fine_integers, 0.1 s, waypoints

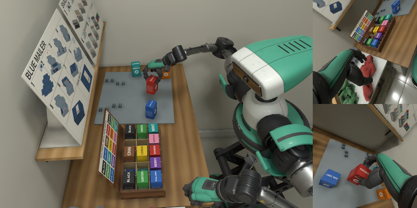R 440 -411 187, 13 -9 -99, 84 -52 16, 40, tips 15 20 124, 24 74 125, 6 74 125, -10 43 56, -22 42 51. L 376 297 243, 0 0 -100, -77 64 0, 60, tips 15 -9 125, 24 -84 126, 6 -84 125, -10 -40 66, -21 -39 59. Base. Camera 571 683 1026, -10 -73 -68, -99 14 -1
44004,-41064,18704,26213,14563,1129,3961,1522,1954,12431,2393,7404,12526,644,7425,12522,-1014,4255,5602,-2210,4162,5068,37622,29673,24313,-13286,28461,35,5981,1526,-912,12464,2402,-8406,12553,641,-8380,12530,-1004,-4024,6598,-2134,-3876,5923,0,0,0

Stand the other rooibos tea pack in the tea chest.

47887,-33485,19828,25257,16168,1349,2540,1605,2868,12252,2283,6867,12518,629,6988,12423,-964,4128,5699,-2179,4161,5057,37634,29685,24309,-13158,28570,-1,5996,1511,-923,12464,2397,-8391,12556,637,-8314,12533,-1018,-4014,6520,-2109,-3869,5909,45,12,8
